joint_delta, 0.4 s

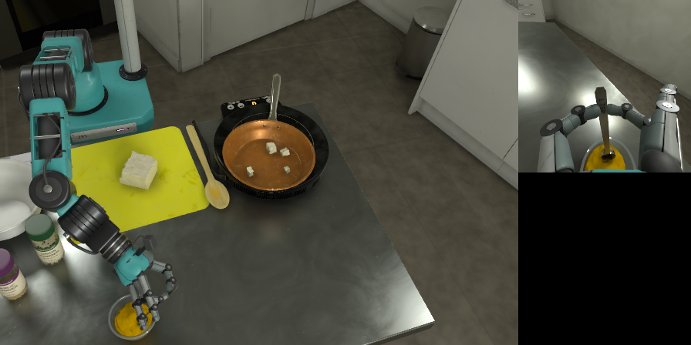R joints 7 57 62 -40 5 46, 788 109 1043, 69 57 -45, 72 -60 34, 6, tips 0 -13 108, 19 77 116, 0 8 109, -19 80 114. Camera 1239 61 2001, -57 26 -78, 32 94 9

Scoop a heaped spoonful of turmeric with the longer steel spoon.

R498525448493585492494t500502499i500503497m500497498r500501499
